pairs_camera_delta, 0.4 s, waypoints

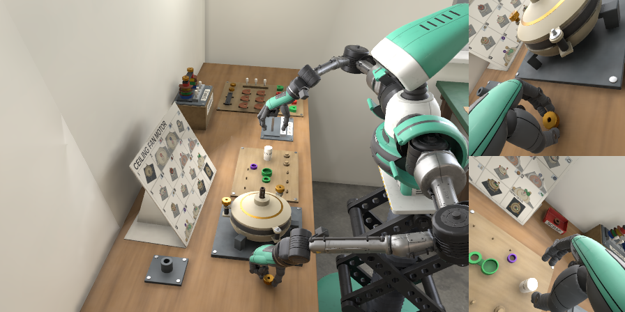R 143 -105 1672, -3 86 51, -99 -8 7, 51, tips 15 14 124, 23 80 125, 6 80 125, -10 40 66, -22 39 60. L 92 324 1235, -2 86 51, 62 42 -66, 25, tips 15 -25 124, 23 -65 126, 6 -66 125, -10 -40 66, -22 -39 59. Base. Camera 926, 3 -85 -52

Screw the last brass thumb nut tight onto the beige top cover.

R: position x=+0 y=+0 z=+0 grip=-1 thumb thumb_x=+0 thumb_y=+1 thumb_z=+0 index index_x=+0 index_y=+0 index_z=+0 middle middle_x=+0 middle_y=-1 middle_z=+0 ring ring_x=+0 ring_y=+0 ring_z=+0 little little_x=+0 little_y=+0 little_z=+0 | L: position x=+0 y=+0 z=+0 grip=-17 thumb thumb_x=+0 thumb_y=-2 thumb_z=+0 index index_x=+0 index_y=+4 index_z=+0 middle middle_x=+0 middle_y=+6 middle_z=+0 ring ring_x=+0 ring_y=+0 ring_z=+0 little little_x=+0 little_y=+0 little_z=+0 | base forward=+0 left=+0 turn_left=+0.0
